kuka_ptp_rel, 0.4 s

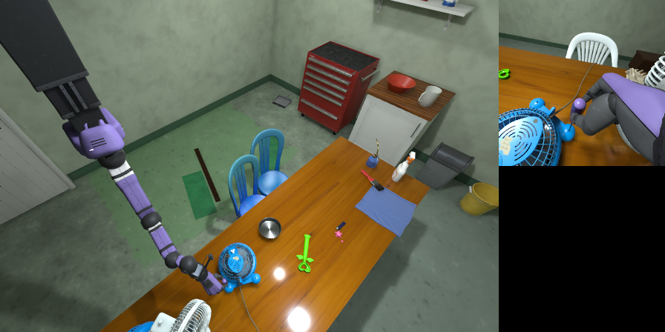R joints 5 27 72 -34 -57 53, 640 84 968, 3 47 -88, 98 -20 -8, 1, tips 18 31 121, 16 63 122, 7 32 70, -8 28 65, -17 31 56. Torso joints 409. Base. Camera 967 -40 2238, -48 44 -76, 68 73 0

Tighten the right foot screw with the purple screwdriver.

PTP_REL {A1 -11.23, A2 -3.11, A3 5.64, A4 39.84, A5 -5.27, A6 -10.00}
GRIP(0.0)
